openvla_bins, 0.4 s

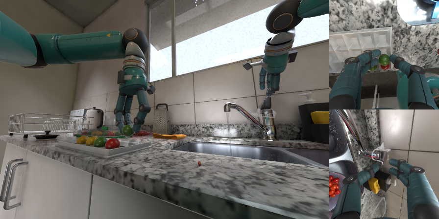R 401 -81 427, 40 67 62, 28 -74 61, 21, tips 0 -20 145, 12 19 147, -12 19 147. L -84 42 276, 0 99 -16, 79 -10 -61, 20, tips 0 20 146, 12 -15 146, -12 -19 147. Base. Head 29 -9. Camera 227, 0 -99 15

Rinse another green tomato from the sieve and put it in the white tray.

128 128 128 128 128 128 44 128 128 128 128 128 128 128 128 128 128 139 127 128 128 128 9 128 128 128 128 128 128 128 128 128 128 128 128 128 128
